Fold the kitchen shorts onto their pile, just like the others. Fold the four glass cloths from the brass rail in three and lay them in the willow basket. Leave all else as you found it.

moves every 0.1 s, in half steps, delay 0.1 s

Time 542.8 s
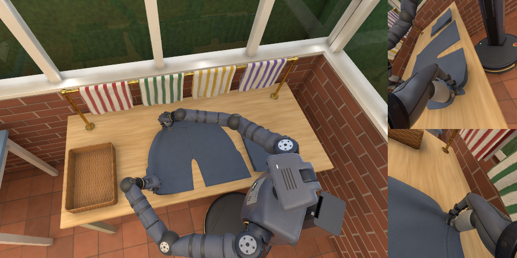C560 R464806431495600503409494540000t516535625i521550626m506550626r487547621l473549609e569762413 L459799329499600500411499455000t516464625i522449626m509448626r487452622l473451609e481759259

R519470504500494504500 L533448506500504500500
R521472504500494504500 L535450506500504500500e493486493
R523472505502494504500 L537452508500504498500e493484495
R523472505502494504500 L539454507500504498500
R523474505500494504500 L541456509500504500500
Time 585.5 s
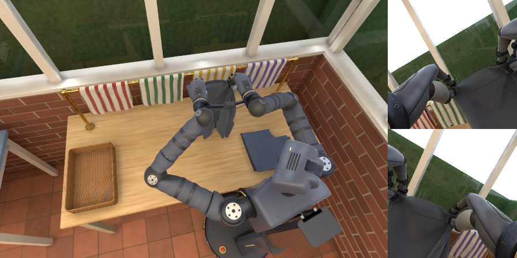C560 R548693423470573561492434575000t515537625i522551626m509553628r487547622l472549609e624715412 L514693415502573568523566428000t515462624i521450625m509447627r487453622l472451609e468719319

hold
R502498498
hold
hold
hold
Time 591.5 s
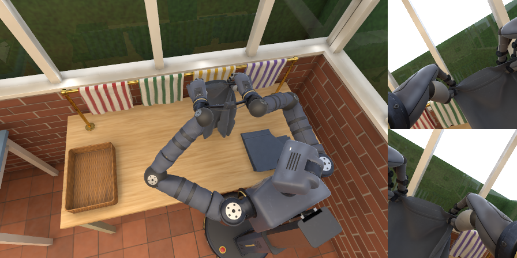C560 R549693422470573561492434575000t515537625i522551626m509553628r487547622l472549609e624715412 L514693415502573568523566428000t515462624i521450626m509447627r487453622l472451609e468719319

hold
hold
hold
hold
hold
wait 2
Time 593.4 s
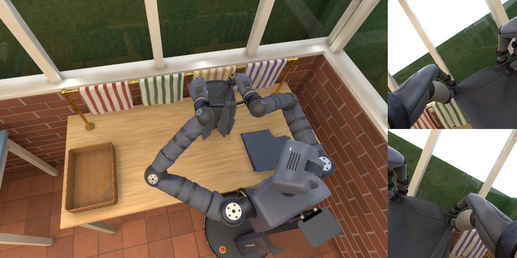C560 R548694422465572560497435576000t515537625i522551626m509553628r487547622l472549609e624716413 L514691415496574567518566427000t515462624i521450626m509447627r487453622l472451609e469717320

R500504500498500516500 L506482499496500517500
R502504500496500517500 L504482500496500519500
R502506498496500517500 L506482499496500519500
R502506498496500519500 L506482499496500517500
R500504500496500519500 L504482500496500517500
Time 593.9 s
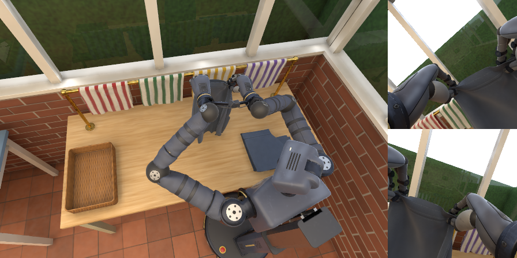C560 R548695422453567558507438578000t515537625i522551626m509554628r487547622l472549609e624722413 L514687415484575564508565425000t515462624i521450626m509447627r487453622l472451609e471711322

R500506500498500514500 L504484500498500516500
R500504500497500512500 L504488500498500514500
R502504498497500510500 L502490500499500510500
R502502498499500508500 L502492500499500506500
hold
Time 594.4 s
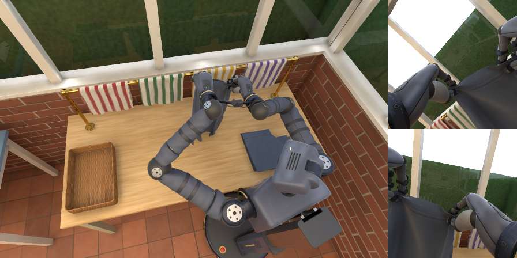C560 R548696422447563556513441579000t515537625i522551626m509554628r487547622l472549609e625726414 L515684415477575563501565424000t515462624i521450626m509447627r487453622l472451609e473708324

L502496498500500502500
hold
hold
R500498500
hold
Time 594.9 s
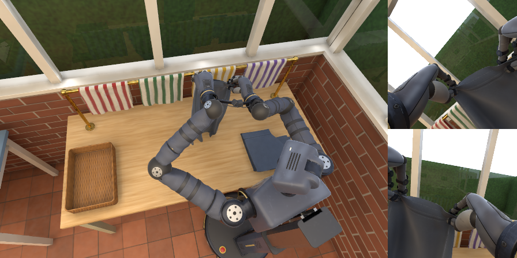C560 R548696422447563556513440579000t515538625i522551626m509554628r487547622l472549609e625726414 L515684415477574563501565424000t515462624i521450626m509447627r487453622l472451609e473708324

hold
hold
hold
hold
hold
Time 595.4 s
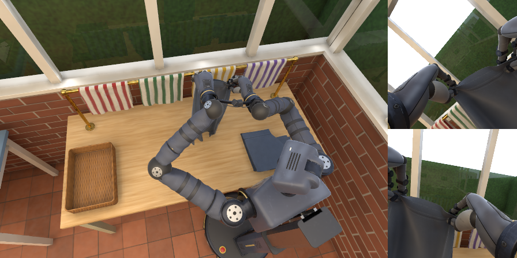C560 R548696422447563556513440579000t515538625i522551626m509554628r487547622l472549609e625726414 L515684415477574563501565424000t515462624i521450626m509447627r487453622l472451609e473708324

hold
hold
hold
hold
hold
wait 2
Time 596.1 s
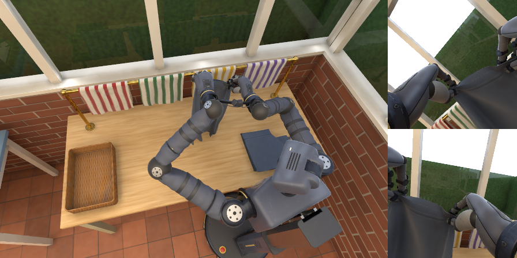C560 R548696422447563556513440579000t515538625i522551626m509554628r487547622l472549609e625726414 L515684415477574563501565424000t515462624i521450626m509447627r487453622l472451609e473708324

hold
R500498498500500498500 L502500498500500498500
R502498498502500496500 L500502498502500496500
R502496498501500494500 L498504498501500492500
R502494500503500490500 L498508498503500490500
R500494500503500488500 L498510498503500490500
R502494500503500488500e504480500 L498512498503500488500
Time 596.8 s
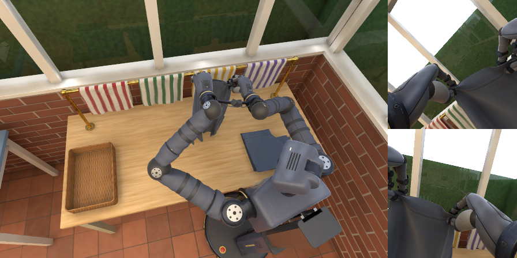C560 R548695422451566557509439578000t515537625i522551626m509554628r487547622l472549609e624724414 L515685415481575564505566425000t515462624i521450626m509447627r487453622l472451609e472710323

R502494498503500488500 L496510498502500486500
R502492500504500485500 L498510498502500486500
R500494498504500485500 L498510498503500488500e493508489
R500494498503500490500 L498510498503500490500
R502494498501500494500 L498506498503500492500
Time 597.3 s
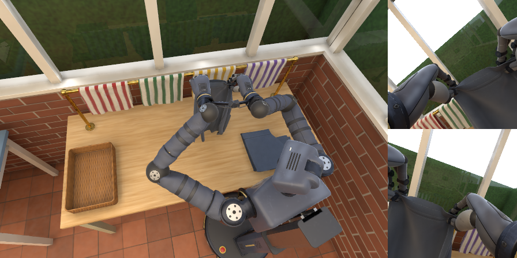C560 R548694422460570559501436577000t515537625i522551626m509554628r487547622l472549609e624719413 L514689415491575566514566426000t515462624i521450626m509447627r487453622l472451609e470713321

R502496500501500494500 L500504498501500494500
hold
hold
hold
hold
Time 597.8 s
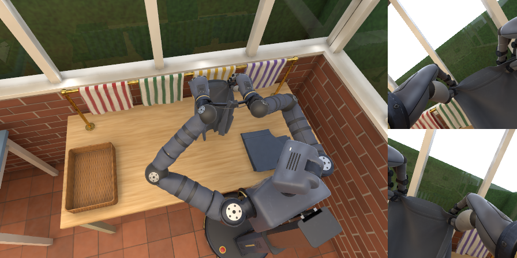C560 R549694423462571559500436576000t515537625i522551626m509554628r487547622l472549609e624718413 L514689415493575566515566427000t515462624i521450626m509447627r487453622l472451609e469714321

hold
hold
hold
hold
hold
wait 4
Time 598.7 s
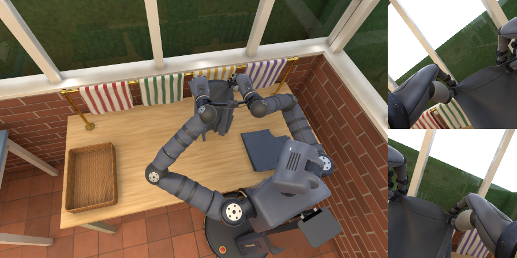C560 R549694423462571559500436576000t515537625i522551626m509554628r487547622l472549609e624718413 L514689415493575566515566427000t515462624i521450626m509447627r487453622l472451609e469714321

hold
hold
hold
hold
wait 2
B499500500
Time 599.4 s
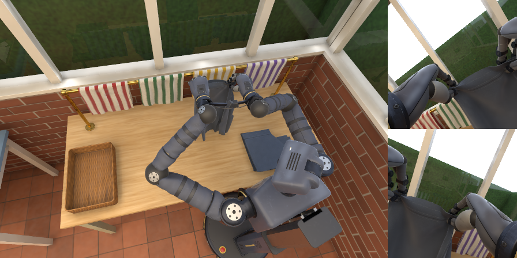C560 R549694423462571559500436576000t515537625i522551626m509554628r487547622l472549609e624718413 L514689415493575566515566427000t515462624i521450626m509447627r487453622l472451609e469714321

B493500500
B484500500
B475500500
B466500500
B457500500
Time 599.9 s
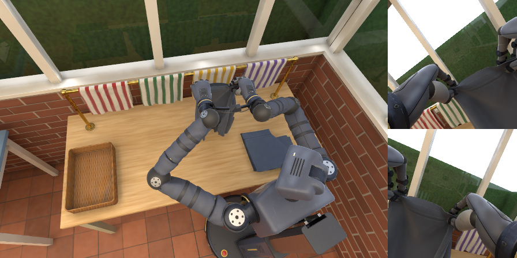C560 R554694412462571559500436577000t515537625i522551626m509554628r487547622l472549609e629718404 L519690404493575566515566427000t515462624i521450626m509447627r487453622l472451609e474714312

B450500500
B444500499
B438500499
B434500500
B432500500
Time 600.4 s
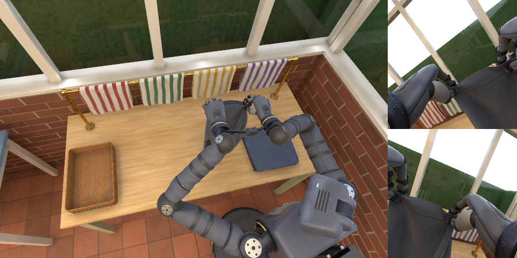C560 R568694382462571559500436576000t515538625i522551626m509554628r487547622l472549609e642718376 L533689375493575566515566427000t515462624i521450626m509447627r487453622l472451609e487714284

R502498496 B430500500
B429500500
B431500500
B433500500
B437500500
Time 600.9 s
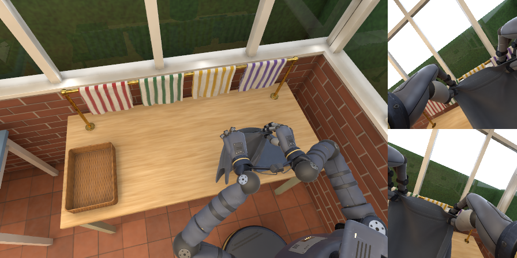C560 R583694348462571560500435576000t515538625i522551626m509554628r487547622l472549609e657718342 L549689341493575566515566427000t515462624i521450626m509447627r487453622l472451609e502714250

B442500500
B448500500
B455500500
B463500499
B471500499
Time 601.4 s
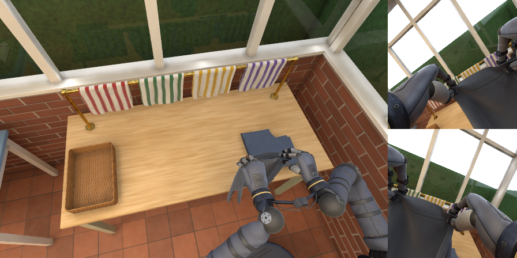C560 R593694327462570560500435576000t515537625i522551626m509554628r487547622l472549609e669718318 L558689320493575566515566427000t515462624i521450626m509447627r487453622l472451609e514714226

B480500500
B490500500
hold
hold
hold
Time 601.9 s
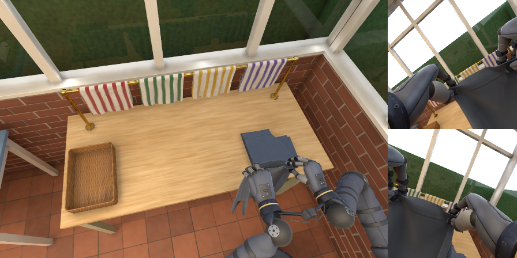C560 R595694323462571559500436577000t515537625i522551626m509554628r487547622l472549609e671718313 L560690316493575566515566427000t515462624i521450626m509447627r487453622l472451609e516714221

hold
hold
hold
hold
hold
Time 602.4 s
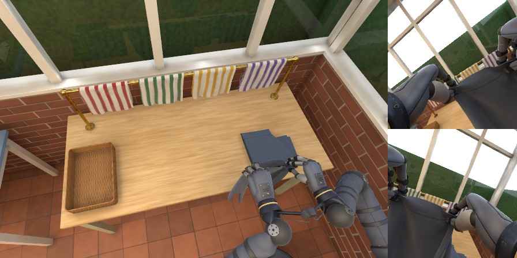C560 R595694323462571560500436576000t515537625i522551626m509554628r487547622l472549609e671718313 L561689316493575566515566427000t515462624i521450626m509447627r487453622l472451609e516714221

hold
hold
hold
hold
hold
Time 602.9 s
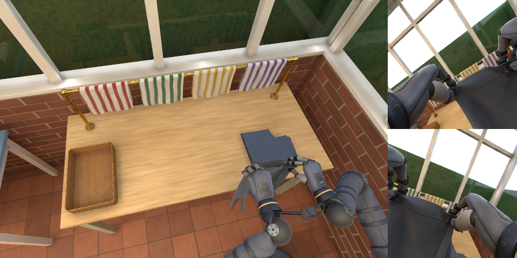C560 R595694323462571560500436576000t515537625i522551626m509554628r487547622l472549609e671718313 L561689316493575566515566427000t515462624i521450626m509447627r487453622l472451609e516714221

hold
hold
R498510496 L498508496
R493522495498498502500 L495518493498498502500
R487538493497496504500 L491530489497496504500
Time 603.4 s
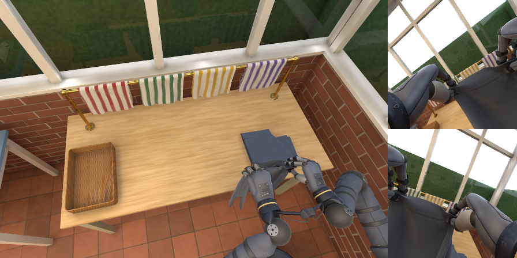C560 R594697322460571559500436577000t515537625i522551626m509554628r487547622l472549609e671720313 L560692315492575565515566426000t515462624i521450626m509447627r487453622l472451609e515715221

R485550492497494504500 L488540487495496505500
R483562490495492505500 L486550484495496507500
R481568490493492507500 L484556482493496507500
R481572490495492507500e504552500 L486560482493494507500
R481574490495492507500e512548501 L484562484493494507500
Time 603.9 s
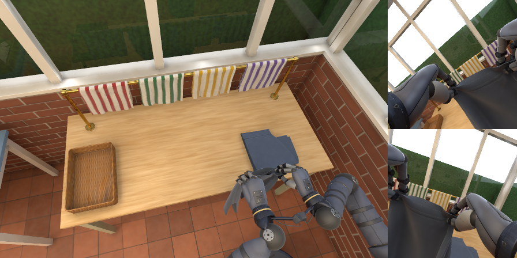C560 R589715320453571552498440580000t515537625i522551626m509554628r487547622l472549609e671733314 L555707310484578561515562423000t515462624i521450626m509447627r487453622l472451609e512721215

R481572492493492507500 L486564486493494507500
R483572492493492507500 L486564488493494507500
R483574492495494507500 L486566488493496507500
R483574494495492507500 L485566490493496507500e493520479
R483574496495492505500e519548494 L485566492495496505500e491518479
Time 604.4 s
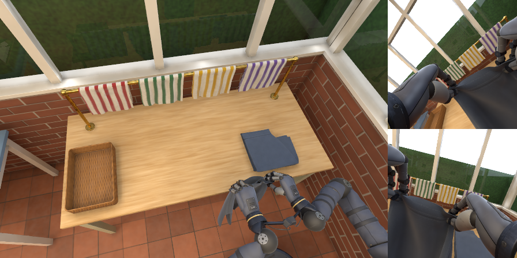C560 R583735318445571544496445583000t515537625i522551626m509554628r487547622l472549609e674748313 L551725307477580555515558420000t515462624i521450626m509447627r487453622l472451609e510727209

R484574498494494503500e515540492 L487566493494496503500
R483574496496494500500e513538490 L485568494494496501500
R483574496496494498500e511540489 L485572494494496501500
R484574498496496498500e509536489 L485572494496496498500
R486574498496496498500 L487572495496498498500
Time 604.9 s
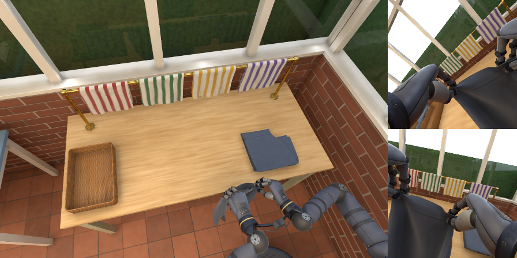C560 R579755317443573539492448585000t515537625i522551626m509553628r487547622l472549609e677759310 L547744305475583550517555418000t515462624i521450625m509447627r487453622l472451609e509734204

R488574497496496498500 L487572495496498498500
R488574497496494497500 L487574495496496498500
R486574498496494498500e511528489 L487576495496496498500
R488574499496496498500e511524489 L487576495494498499500
R490566501498496498500e509524489 L488570497496498498500
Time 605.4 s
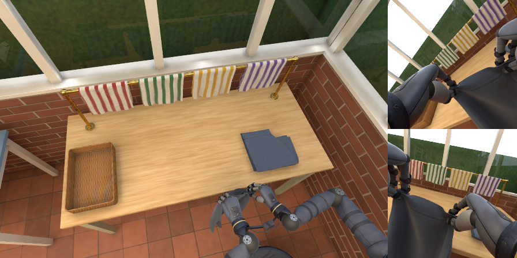C560 R575774317443575534488451586000t515537625i522551626m509553628r487547622l472549609e680768307 L544763304475585546520551416000t515462624i521450625m509447627r487453622l472451609e509742199

R492558501498496498500e509522489 L492560497496498498500
R494544501498496498500 L494546497
R496528498 L496530498498498500500
R498514498 L498516498
R500504498
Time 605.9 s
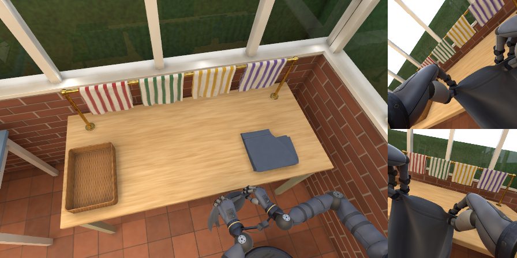C560 R574784317443576532485453587000t515537625i522551626m509553628r487547622l472549609e681772304 L542774304475586544521549416000t515462624i521450625m509447627r487453622l472451609e509746198

hold
hold
L502498500
hold
hold
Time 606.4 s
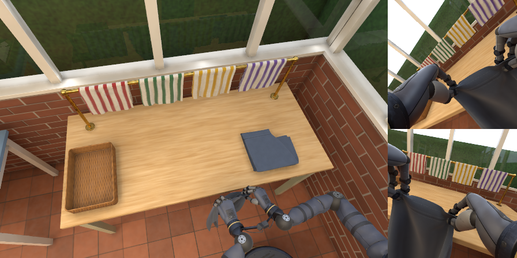C560 R574785317443576532485453587000t515537625i522551626m509553628r487547622l472549609e681772304 L542774304475586544521549416000t515462624i521450625m509447627r487453622l472451609e509747198

hold
hold
hold
hold
hold
